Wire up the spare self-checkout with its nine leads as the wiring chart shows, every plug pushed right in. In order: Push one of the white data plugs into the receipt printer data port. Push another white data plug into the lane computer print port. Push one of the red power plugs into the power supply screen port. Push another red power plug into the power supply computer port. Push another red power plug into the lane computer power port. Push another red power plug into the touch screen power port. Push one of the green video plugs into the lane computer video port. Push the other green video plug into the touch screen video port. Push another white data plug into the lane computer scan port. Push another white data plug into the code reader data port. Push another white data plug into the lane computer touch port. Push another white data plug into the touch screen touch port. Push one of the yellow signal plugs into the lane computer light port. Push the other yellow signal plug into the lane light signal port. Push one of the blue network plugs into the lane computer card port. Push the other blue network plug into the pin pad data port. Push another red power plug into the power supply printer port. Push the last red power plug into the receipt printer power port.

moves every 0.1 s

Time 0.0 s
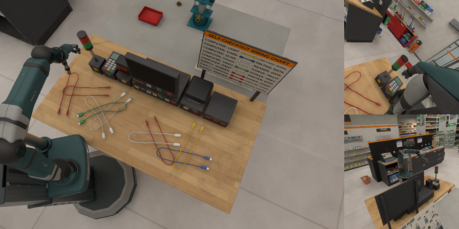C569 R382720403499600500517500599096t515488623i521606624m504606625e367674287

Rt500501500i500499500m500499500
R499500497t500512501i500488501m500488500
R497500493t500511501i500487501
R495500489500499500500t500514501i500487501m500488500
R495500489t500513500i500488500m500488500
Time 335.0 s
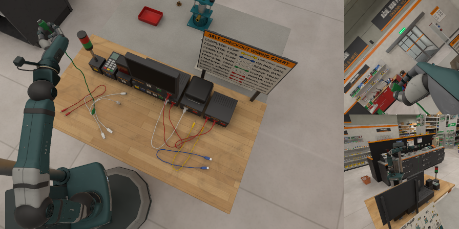C569 R395644385442499582582499558005t516533624i515562625m507545563e400673241

hold
hold
hold
hold
hold
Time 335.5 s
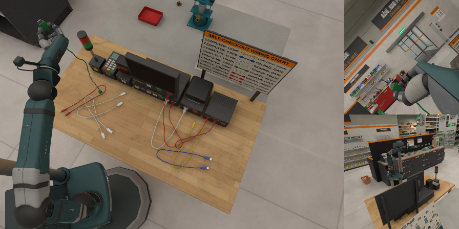C569 R395644385442498582582499558005t516533624i515562625m507545563e400673241

hold
hold
hold
hold
hold
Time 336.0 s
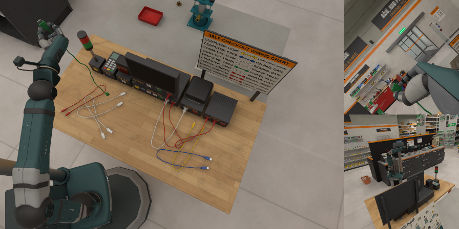C569 R395644385442498582582499558005t516533624i515562625m507545563e400673241

hold
hold
hold
hold
hold
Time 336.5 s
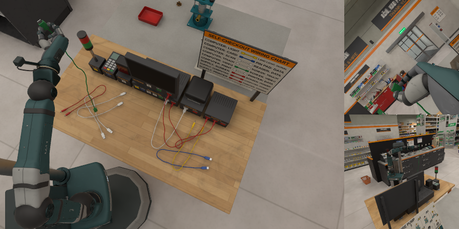C569 R395644385442498582582499558005t516533624i515562625m507545563e400673241

hold
hold
hold
hold
hold
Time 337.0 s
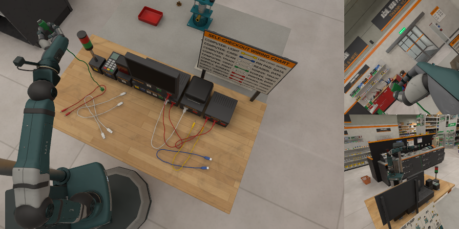C569 R395644385442498582582499558005t516533624i515562625m507545563e400673241

hold
hold
hold
hold
hold
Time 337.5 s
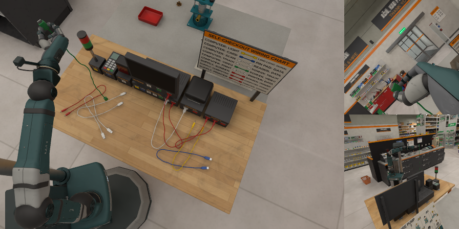C569 R395644385442498582582499558005t516533624i515562625m507545563e400673241

R508500496500502500500
R517500492500504500500
R529500486500506500500
R538500482500508500500
R545499479500510500500
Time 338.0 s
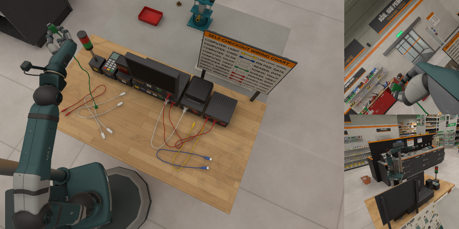C569 R406644380449498586586499551005t516533624i515562625m507545563e399673236

R548500477500511500500
R550500477500511500500
R550500477499512500500
R550500477499512500500
R550500477500512500500
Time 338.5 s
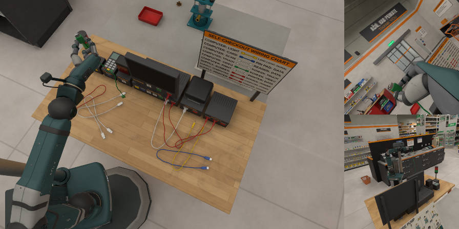C569 R431644369466499594594499534005t516533624i515562625m507545563e396674229

R551500477500512500500
R551500477500513500500
R551500476500513500500
R551499476500513500500
R551499477500513500500
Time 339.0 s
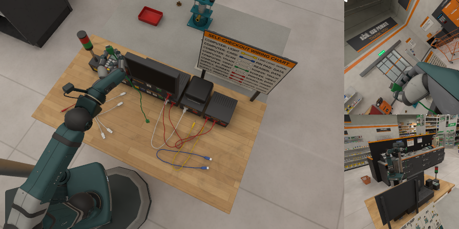C569 R456644358486499599599499514005t515533624i515562625m507545563e393674228

R551500477500512500500
R551500477500512500500
R551500476500512500500
R551500476500512500500
R551500476500512500500
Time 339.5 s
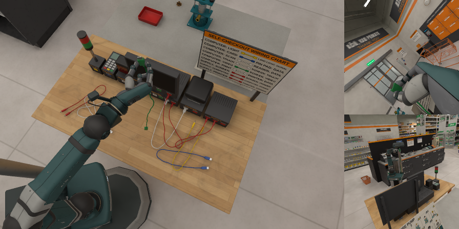C569 R481644347507499600600499493005t515533624i515562625m507545563e393674232

R549500477500511500500
R545500479500510500500
R535500483501508500500
R525500488501505500500
R513499493500503500500
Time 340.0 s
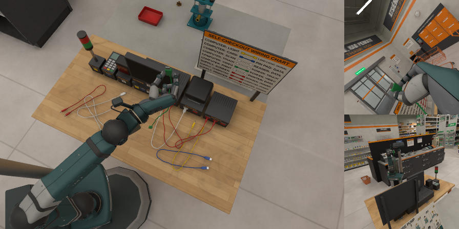C569 R501644338521498598598499479005t515533624i515562625m507545563e397673238

hold
hold
R501500499
hold
hold
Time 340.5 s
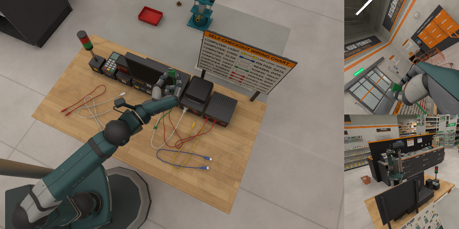C569 R502644337522499598598499478005t515533624i515562625m507545563e398673238

hold
hold
hold
hold
B500500495
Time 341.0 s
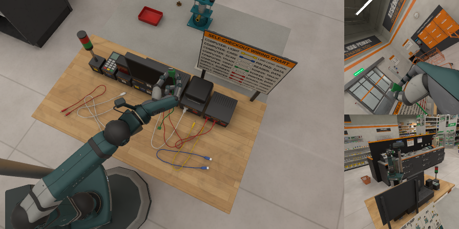C569 R502644337522499598598499478005t515533624i515562625m507545563e398673238

B500500484
B500500471
R501500499 B500500458
R501500499 B500500447
B500500437
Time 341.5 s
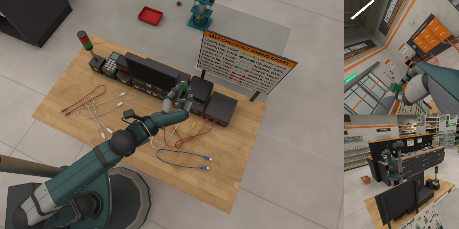C569 R513644323533499594594499467005t515533624i515562625m507545563e398673237

B500500429
R500500499 B500500424
B500500421
B500500419
R500499499 B500500420
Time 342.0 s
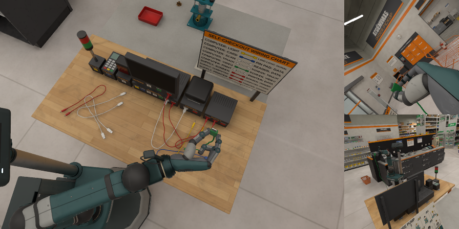C569 R532644286557499582582499443005t515533624i515562625m507545563e397673233

B500500423
R500500499 B500500429
B500500436
R500500500 B500500445
B500500455
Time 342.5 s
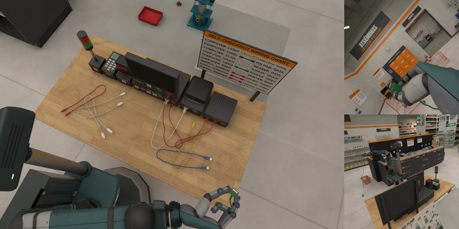C569 R539644248576499565565499424005t515533624i515562625m507545563e396673230

B500500467
R500500501 B500500480
B499500493
R500500501 B492500499
B481500501
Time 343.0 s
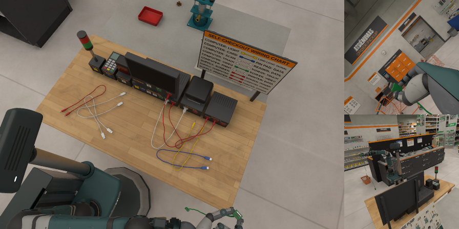C569 R540644238580499560560499420005t515533624i515562625m507545563e395673230

B468500501
B457500500
B447500500
B440500500
B435500500
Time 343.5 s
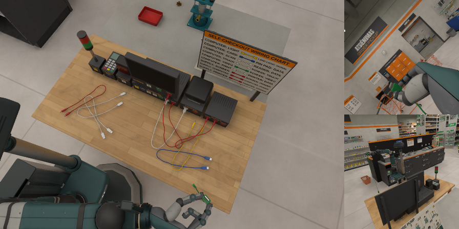C569 R519644248580499561560499420005t515533624i515562625m507545563e374673240

B432500499
B431500499
B433500499
B438500499
B444500499
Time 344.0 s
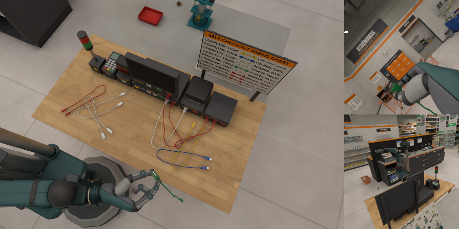C569 R487644263580499560560499420005t515533624i515562625m507545563e343673254

B453500500
B464500500
B476500500
B488500500
hold
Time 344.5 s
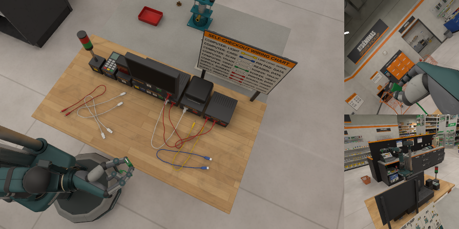C569 R472644270580499560560499420005t515533624i515562625m507545563e328673261

hold
Rt501520493i504477491
hold
hold
hold
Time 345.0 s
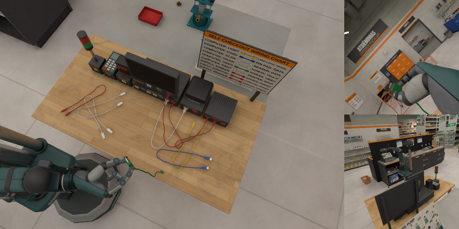C569 R472644270580499560560499420006t515532624i515562625m507545563e328673261

hold
hold
hold
hold
hold
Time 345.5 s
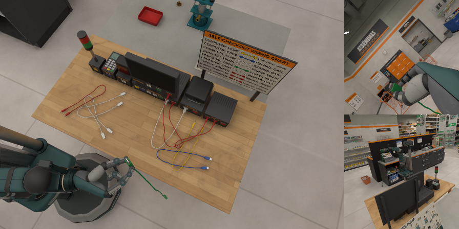C569 R472644270580499560560499420006t515532624i515561625m507545563e328673261

hold
R497500507500498500500
R493500516500497500500
R488500528500494500500
R484501538500492500500
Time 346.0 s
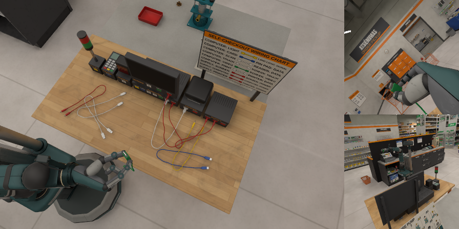C569 R470644276577499564564499423006t515532624i515561625m507545563e326673261

R481501544500490500500
R480501547500489500500
R480501549501489500500
R480502550501488500500
R480501550500488500500
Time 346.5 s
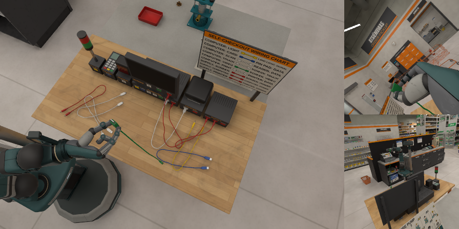C569 R459645299564498576576500435006t515532624i515561625m507545563e321674259

R480501551500488500500
R480502551500488500500
R480502551500488500500
R479501551500488500500
R479501551500488500500
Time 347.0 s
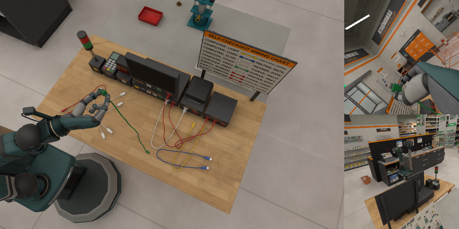C569 R449645324548498588588500452006t515532624i515561625m507545563e321674257

R480501551501488500500
R480501551501488500500
R479501551500488500500
R479501551500488500500
R480501548501489500500
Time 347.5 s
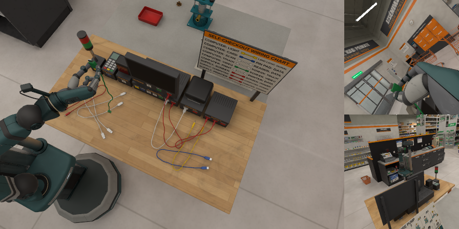C569 R438646349529497596596500471006t515532624i515561625m507545563e326673258

R482502544501490500500
R485501534500493500500
R489501524500495500500
R494500512
R497499505
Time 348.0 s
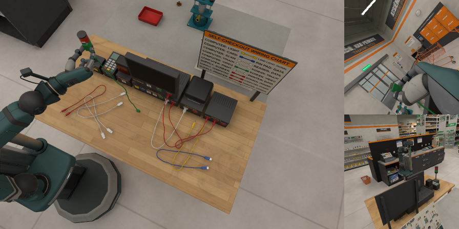C569 R432646364519497598598500481006t515532624i516561625m507545563e330673261

hold
R499500501500500500500
hold
R500500500
hold
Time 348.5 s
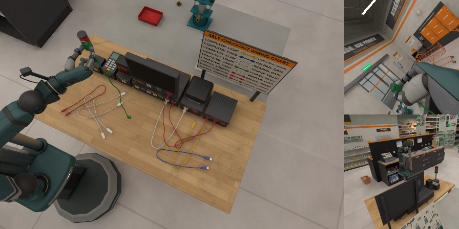C569 R432646365518497598598500482006t515532624i516561625m507545563e330673261

hold
hold
hold
hold
hold
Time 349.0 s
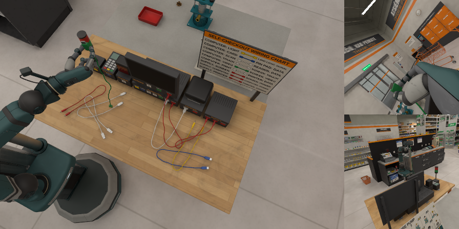C569 R432646365518497598598500482006t515532624i516561625m507545563e330673261

hold
hold
hold
hold
hold
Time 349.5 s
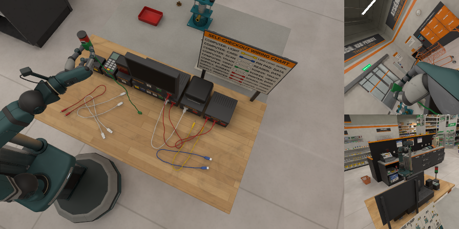C569 R432646365518497598598500482006t515532624i516561625m507545563e330673261

hold
Rt502521492i504478491
hold
hold
hold
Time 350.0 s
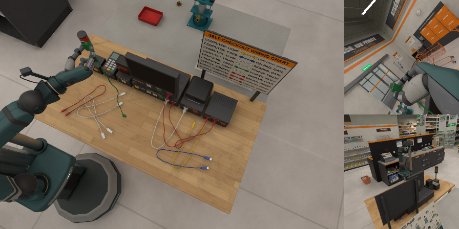C569 R432646365518497598598500482006t515532624i517562625m507545563e330673261

hold
hold
hold
hold
hold
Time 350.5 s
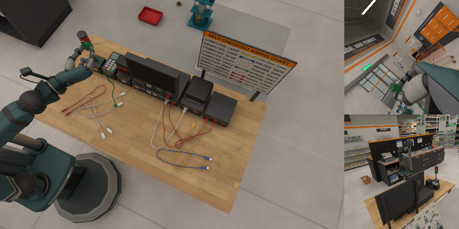C569 R432646365518497598598500482006t515532624i517562625m507545563e330673261

hold
Rt503521493
hold
hold
hold
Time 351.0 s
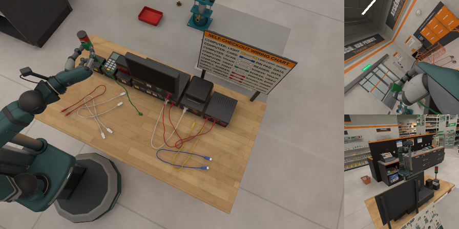C569 R432646365518497598598500482006t516532624i517562625m507545563e330673261

hold
hold
hold
hold
hold
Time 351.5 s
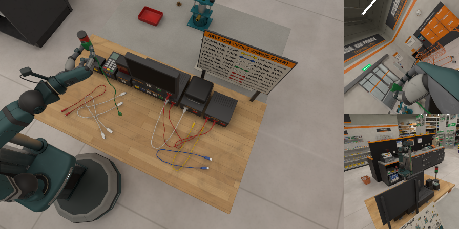C569 R432646365518497598598500482006t516532624i517562625m507545563e330673261

hold
hold
hold
hold
hold
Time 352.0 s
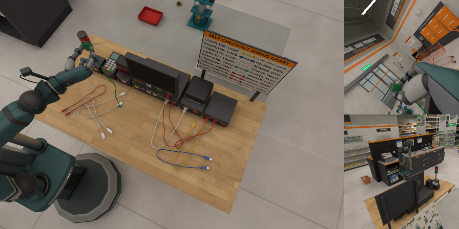C569 R432646365518497598598500482006t516532624i517562625m507545563e330673261

hold
hold
hold
hold
hold
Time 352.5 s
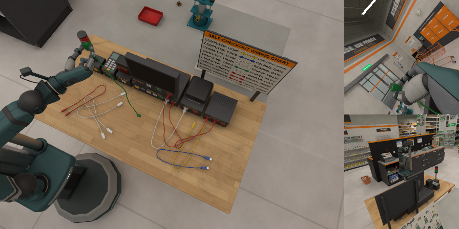C569 R432646365518497598598500482006t516532624i517562625m507545563e330673261

hold
Rt503521492
hold
hold
hold
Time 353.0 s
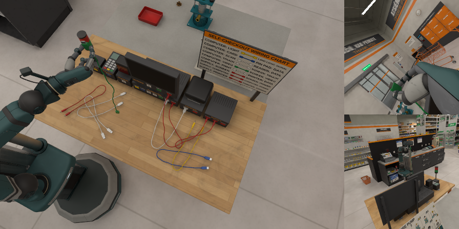C569 R432646365518497598598500482006t518532624i517562625m507545563e330673261

hold
hold
hold
hold
hold
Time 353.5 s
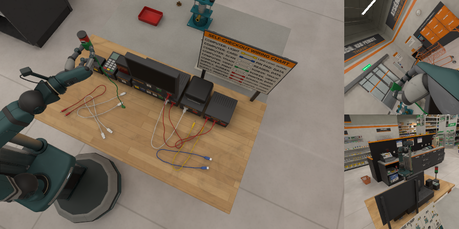C569 R432646365518497598598500482006t518532624i517562625m507545563e330673261

hold
hold
hold
hold
hold
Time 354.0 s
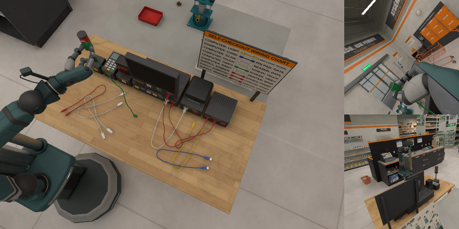C569 R432646365518497598598500482006t518532624i517562625m507545563e330673261

hold
hold
hold
hold
hold
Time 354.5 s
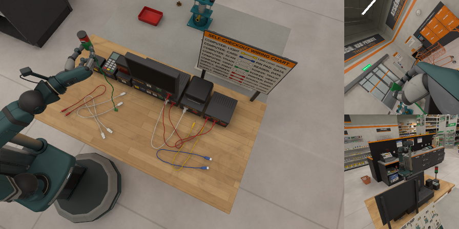C569 R432646365518497598598500482006t518532624i517562625m507545563e330673261

hold
hold
hold
hold
hold
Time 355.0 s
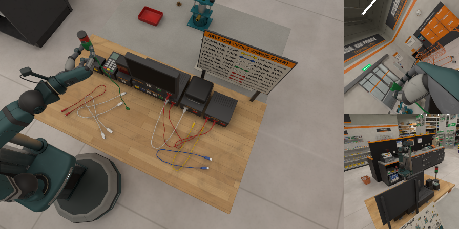C569 R432646365518497598598500482006t518532624i517562625m507545563e330673261

hold
hold
hold
Rt500521493
hold
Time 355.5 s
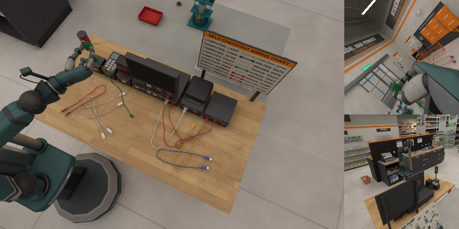C569 R432646365518497598598500482006t518532624i517562625m507545563e330673261

hold
hold
hold
hold
hold
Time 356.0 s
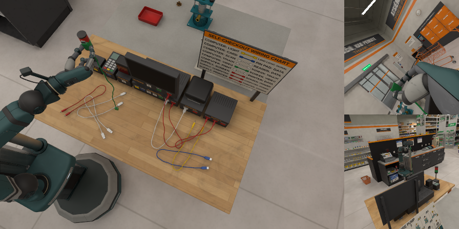C569 R432646365518497598598500482006t517532624i517562625m507545563e330673261

hold
hold
hold
hold
hold
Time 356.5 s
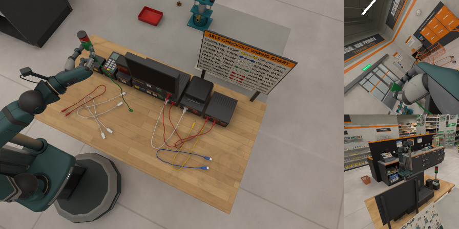C569 R432646365518497598598500482006t517532624i517562625m507545563e330673261

hold
hold
hold
hold
hold
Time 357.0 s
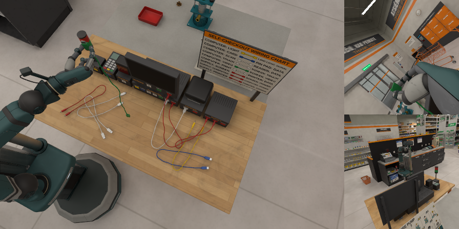C569 R432646365518497598598500482006t517532624i517562625m507545563e330673261

hold
hold
hold
hold
hold
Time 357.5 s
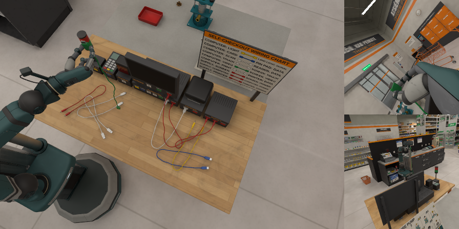C569 R432646365518497598598500482006t517532624i517562625m507545563e330673261

hold
hold
hold
hold
hold
